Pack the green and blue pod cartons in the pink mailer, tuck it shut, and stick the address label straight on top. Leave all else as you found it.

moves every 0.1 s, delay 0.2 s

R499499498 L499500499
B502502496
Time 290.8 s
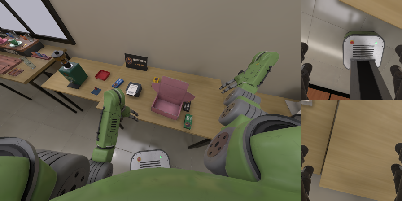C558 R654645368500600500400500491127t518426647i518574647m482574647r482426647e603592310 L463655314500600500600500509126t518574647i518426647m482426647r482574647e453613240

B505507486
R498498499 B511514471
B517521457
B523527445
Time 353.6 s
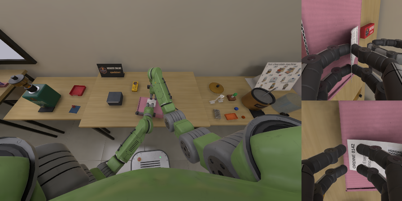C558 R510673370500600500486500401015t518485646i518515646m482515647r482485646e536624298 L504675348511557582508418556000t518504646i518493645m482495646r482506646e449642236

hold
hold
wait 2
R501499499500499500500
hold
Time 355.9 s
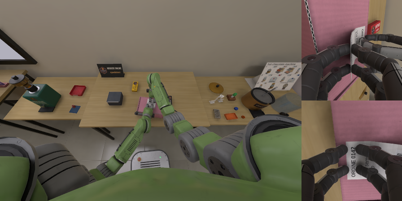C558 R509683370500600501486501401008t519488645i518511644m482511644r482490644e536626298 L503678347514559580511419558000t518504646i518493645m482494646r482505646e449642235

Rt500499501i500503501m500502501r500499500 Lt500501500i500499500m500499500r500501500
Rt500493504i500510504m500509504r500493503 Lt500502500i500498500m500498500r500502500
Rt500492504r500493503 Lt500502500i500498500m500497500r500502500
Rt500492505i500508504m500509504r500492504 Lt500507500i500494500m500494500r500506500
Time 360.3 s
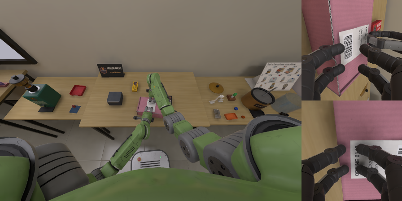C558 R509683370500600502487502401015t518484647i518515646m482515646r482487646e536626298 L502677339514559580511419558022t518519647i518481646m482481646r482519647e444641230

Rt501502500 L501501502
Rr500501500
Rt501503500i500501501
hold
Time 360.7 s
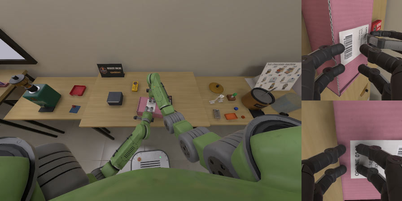C558 R509682370500600502487502401015t518484647i518515647m482515646r482483646e536626298 L502677339514559580511419558022t518519647i518481646m482481646r482519647e444641230

hold
R502505494 L489496499500495500500
R500498493t500502500 L477490497500491500500
R489496488 L467484496500488500500
R478496483 L461481498500487500500
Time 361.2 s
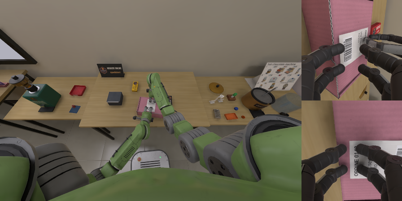C558 R509682369500600501487501401013t519486647i518514647m482516647r482485646e536626297 L499676339511559580508419558022t518519647i518481646m482481646r482519647e443641230

R481505485t500499499i500500499m500499499 L457479501500488500500
R492512492t500498500m500498499 L456478505500489500500
R500504498m500498499 L457479508500489501500
R503497496 L460481510500490501500
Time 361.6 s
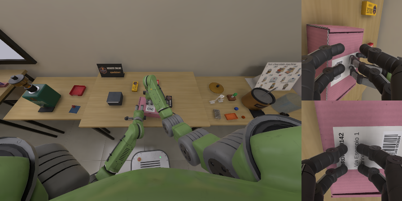C558 R503683364500600501487501401012t519487646i518515647m482516647r482485646e534627294 L482668339498559581498419559022t518519647i518481646m482481646r482519647e442639224

R511495483m500499500 L467485509500492501500
R518496471 L476488506501494501500
R515506474 L488493501501496500500
R507512487
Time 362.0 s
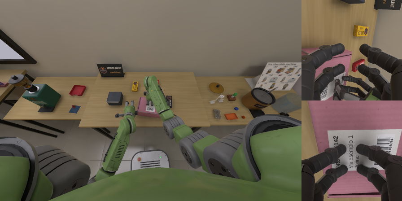C558 R505682359500600500487500401014t519485647i518515646m482515646r482485646e535628291 L467661342488559580491419559022t518519647i518481646m482481646r482519647e446638221

R501504497 L500499498
R498497496
R487494486
R477495476
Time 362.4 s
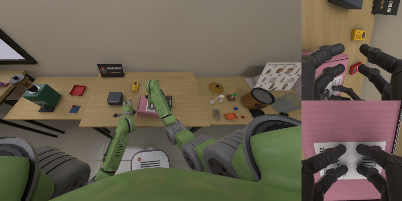C558 R507683356500600501487501401015t519484647i518515646m482515646r482485646e538632286 L464659343486558580490419558022t518519647i518481646m482481646r482519647e446638222

R481506478
R492513489
R499504497
R503495498
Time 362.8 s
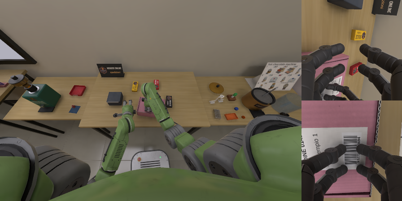C558 R501683348500600501487501401014t519485646i518515646m482515646r482485646e537633281 L464659342486559580490419558022t518519647i518481646m482481646r482519647e447638221

R512493498
R521495498
R517507497
R508513497
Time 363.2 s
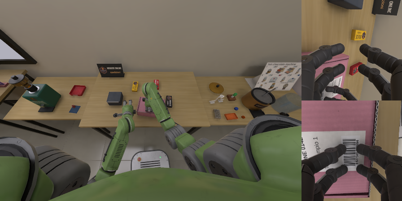C558 R502682348500600500487500401015t519485647i518515646m482515646r482485646e538633281 L464660342486559580490419558022t518519647i518481646m482481646r482519647e447638222

R502504498
R501493498
R503482500
R508473503
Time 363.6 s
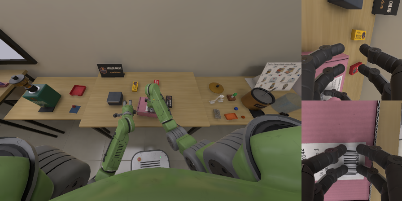C558 R506683348500600500487500401014t519485647i518515646m482515646r482486646e539634279 L464659343486558580490419558022t518519647i518481646m482481646r482519647e446638222

R523472503
R537473502
R547476502
R550479503
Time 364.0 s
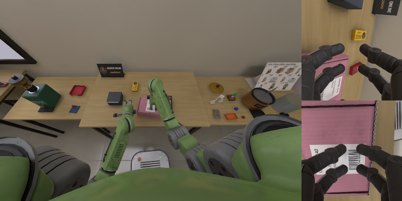C558 R511674348500600500487500401014t519485647i518515646m482515646r482485646e541632279 L464660342486559580490419558022t518519647i518481646m482481646r482519647e447638221

R550481504
R546482504499499499500 L500500500
R537486503
R526490501
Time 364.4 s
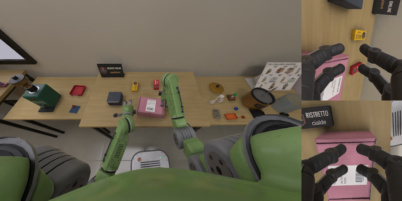C558 R532664350499600500487500401014t519485647i518515646m482515646r482485646e546629279 L464659342486559580490419558022t518519647i518481646m482481646r482519647e446638222

R513494499
R504497499
hold
hold
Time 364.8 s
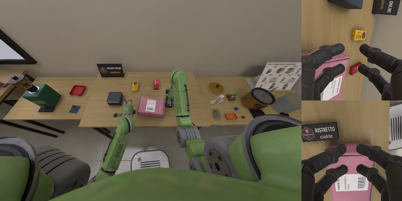C558 R542661351500600500487499401014t519485647i518515646m482515646r482485646e549625279 L464659342486559580490419558022t518519647i518481646m482481646r482519647e446638222

Re500484493
Re500484493
Re501484493 L500499498
R499500499
Re501484493 L500499498
hold
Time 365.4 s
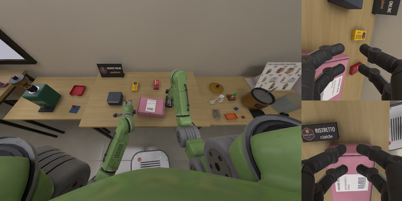C558 R542661351500600499487499401014t519485647i518515646m482515646r482485646e550625279 L464659342486559580490419558022t518519647i518481646m482481646r482519647e446638222

Re501484493 L500499499
Re501484493
hold
hold
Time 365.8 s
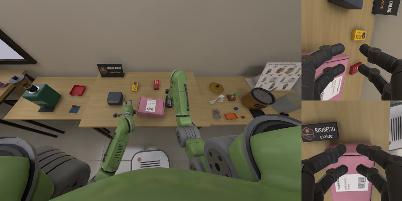C558 R542661351500600499487499401014t519485647i518515646m482515646r482485646e549625279 L464659342486559580490419558022t518519647i518481646m482481646r482519647e446638221

hold
hold
hold
hold
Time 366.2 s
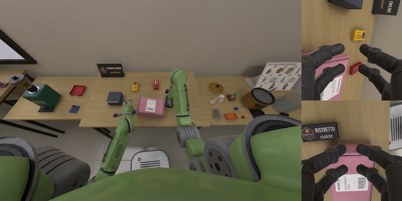C558 R541661351500600499487499401014t519485647i518515646m482515646r482485646e549625279 L464659342486559580490419558022t518519647i518481646m482481646r482519647e446638221

done
